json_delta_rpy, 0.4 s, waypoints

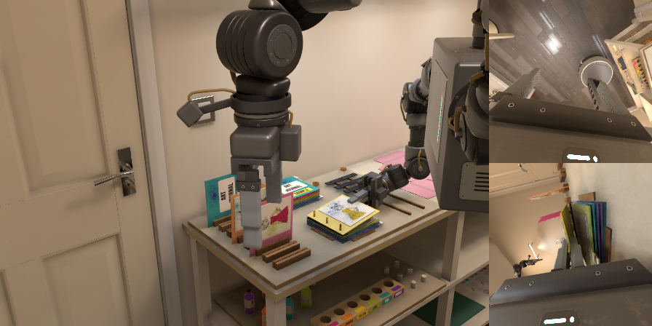R 307 -391 850, 63 76 -15, -8 -12 -99, 4. L 383 501 1248, 0 0 -100, 0 -100 0, 110. Base. Camera 258 1029 1521, 25 -90 -35, -97 -25 -4

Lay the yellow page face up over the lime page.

{"right": {"position": {"x": 0.7, "y": 0.2, "z": -2.1}, "rotation": {"roll": 0.3, "pitch": 1.1, "yaw": 0.0}, "grip": 0.00}, "left": {"position": {"x": 0.2, "y": 0.3, "z": -0.7}}, "base": {"forward": -0.3, "left": 0.0, "turn_left": 0.0}}
